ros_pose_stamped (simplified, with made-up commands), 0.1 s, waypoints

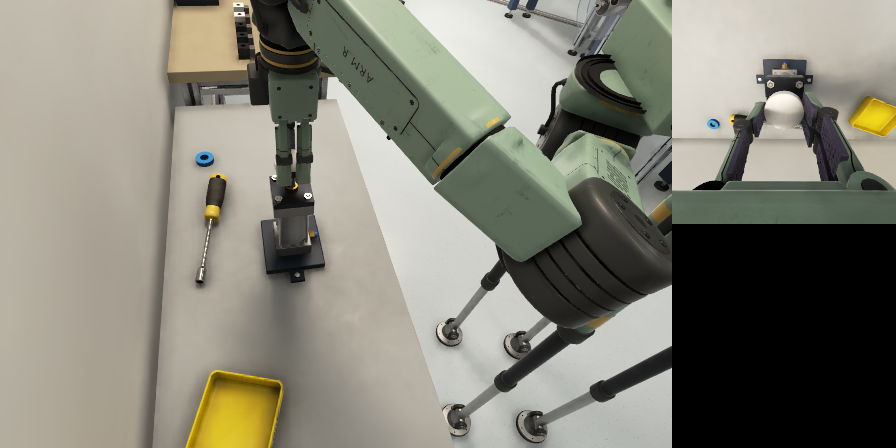R 652 104 204, 0 0 -100, -31 95 0, 45. Base. Camera 575 513 584, 1 -63 -78, -99 -11 8
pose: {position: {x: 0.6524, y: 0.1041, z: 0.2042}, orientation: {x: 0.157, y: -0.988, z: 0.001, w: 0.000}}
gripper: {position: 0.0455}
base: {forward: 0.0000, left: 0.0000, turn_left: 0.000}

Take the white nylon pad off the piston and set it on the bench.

pose: {position: {x: 0.6524, y: 0.1040, z: 0.2046}, orientation: {x: 0.155, y: -0.988, z: 0.003, w: 0.001}}
gripper: {position: 0.0396}
base: {forward: -0.0001, left: -0.0001, turn_left: 0.000}
